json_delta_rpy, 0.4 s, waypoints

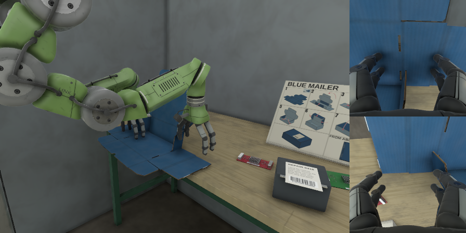R 476 -223 867, 15 9 -99, 4 99 10, 110, tips 18 -63 147, 18 63 147, -18 62 147, -18 -62 147. L 430 134 817, 3 -1 -100, 5 100 -1, 110, tips 18 63 147, 18 -63 147, -18 -63 147, -18 63 146. Base. Camera -53 -681 1165, 65 70 -28, 74 -68 1

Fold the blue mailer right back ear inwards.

{"right": {"position": {"x": -14.8, "y": 52.3, "z": -6.7}, "rotation": {"roll": -5.3, "pitch": -2.5, "yaw": -0.8}, "grip": 0.88, "thumb": {"thumb_x": 0.4, "thumb_y": 0.6, "thumb_z": 0.0}, "index": {"index_x": 0.0, "index_y": 2.0, "index_z": -0.5}, "middle": {"middle_x": 0.0, "middle_y": 0.3, "middle_z": -0.1}, "ring": {"ring_x": 0.0, "ring_y": -0.3, "ring_z": -0.1}}, "left": {"position": {"x": -2.2, "y": -1.0, "z": -11.8}, "rotation": {"roll": 0.4, "pitch": -0.4, "yaw": 0.0}, "thumb": {"thumb_x": -0.8, "thumb_y": -3.5, "thumb_z": 1.0}, "index": {"index_x": 0.0, "index_y": -3.4, "index_z": 0.2}, "middle": {"middle_x": 0.0, "middle_y": -0.4, "middle_z": 0.4}}, "base": {"forward": 0.0, "left": -0.2, "turn_left": 0.0}}
